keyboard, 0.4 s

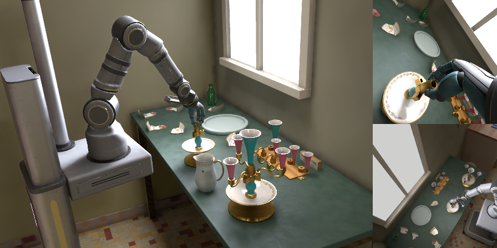R 1 592 1429, 0 100 0, 61 0 79, 17, tips 12 22 104, 20 51 105, 5 51 105. Base. Camera 761, -3 38 92, 100 7 0

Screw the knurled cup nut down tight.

> a2 f1 w1 q22 z6 thumb -1 -6 1 index 1 5 1 middle 0 6 1
